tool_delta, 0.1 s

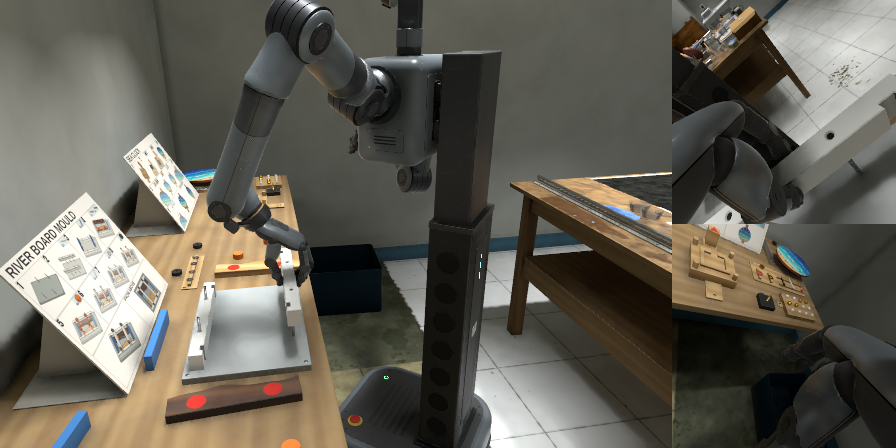R 105 394 1766, 0 100 0, -86 0 50, 96, tips 17 -13 122, 29 106 123, 6 107 125, -18 107 121. L -107 472 905, 0 100 -1, -100 0 -9, 20, tips 16 -27 123, 25 -64 124, 6 -63 125, -14 -62 121. Base. Camera 590, -1 36 93, 100 2 0

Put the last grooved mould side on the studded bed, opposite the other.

R500500500 L499499501500500500485t504462483i498522492m500513495r500506498 B500500500
